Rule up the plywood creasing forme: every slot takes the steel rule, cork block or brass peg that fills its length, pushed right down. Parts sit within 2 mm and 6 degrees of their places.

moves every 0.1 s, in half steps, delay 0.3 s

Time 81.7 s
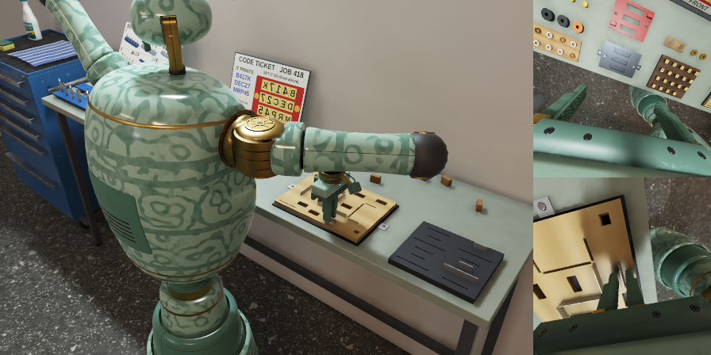C532 R534693509499600500435499424013e571612451 L408614626500600501584500446110e359555573

R562476452
R581482438
R590486430
R593492428
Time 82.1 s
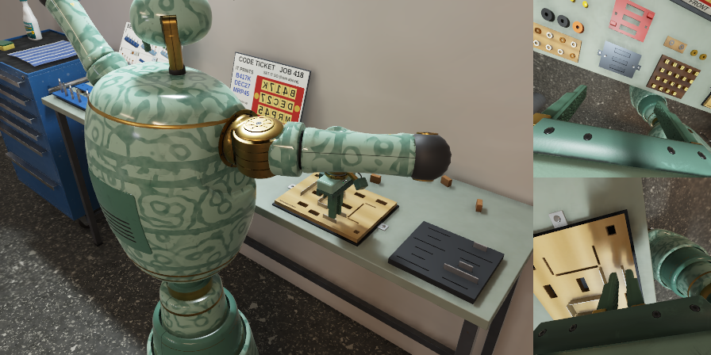C532 R540688504499600501436500424020e569610438 L408614626500600501584500446110e359555573

R595496427
R598500427
R598500427
R595500427
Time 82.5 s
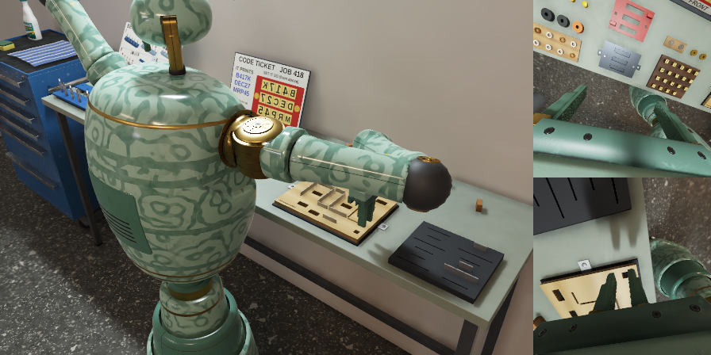C532 R558685491499600501436500424020e563610421 L408614626501600501584500446110e359555573

R595500427
R596502428
R593504431
R587504436
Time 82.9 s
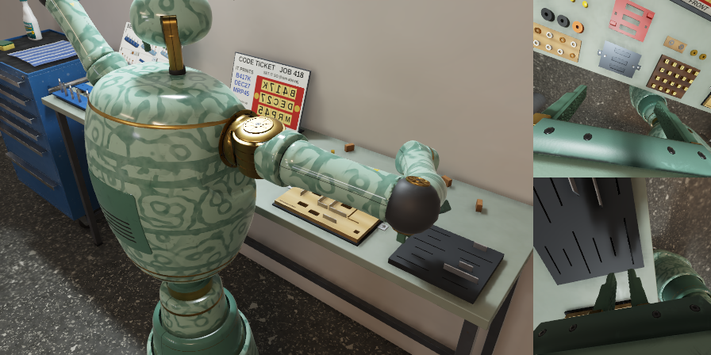C532 R579685476499600502436501424020e555612409 L408614626500600501584500446110e359555573

R566506451
R543508467
R522510483
R509510495
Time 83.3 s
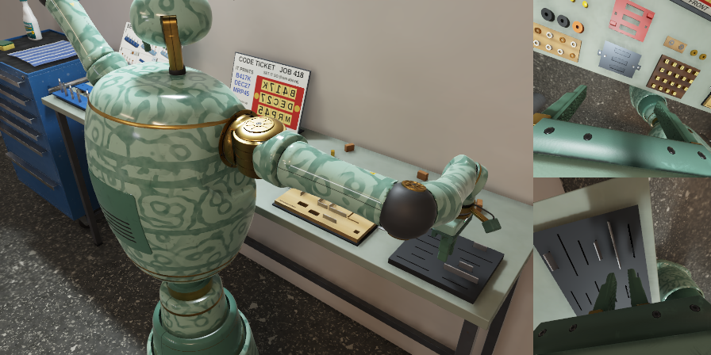C532 R601686459499600502435501424020e553612407 L408614626500600501584500446110e359555573

R503506500
hold
hold
hold
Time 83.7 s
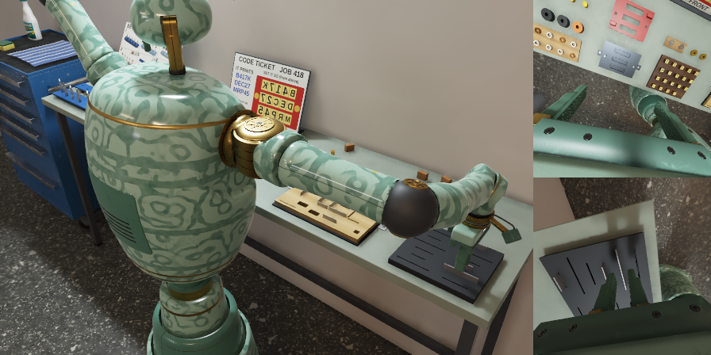C532 R605688456499600502435501424020e554612408 L408614626500600501584500446110e359555573

R500512500
R499524498
R499526498
R500518500
